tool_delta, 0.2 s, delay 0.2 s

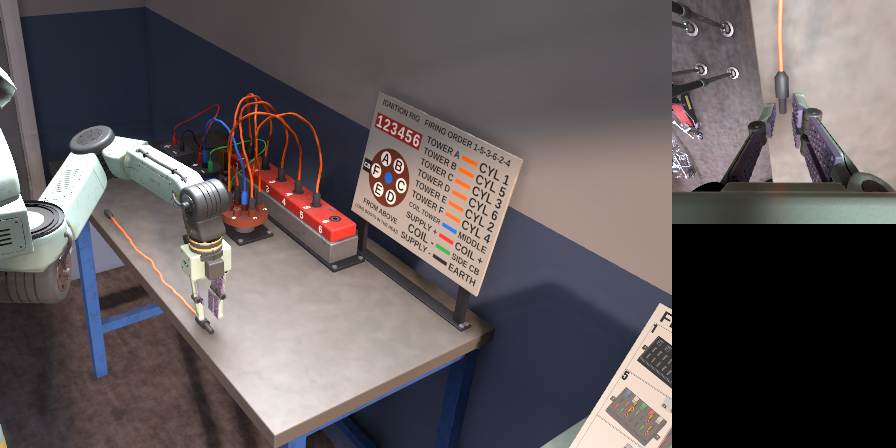R -200 853 1120, 0 100 0, 83 0 56, 20. Base. Camera 909, 3 50 87, 100 -7 0

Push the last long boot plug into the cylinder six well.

R515499511500501497509
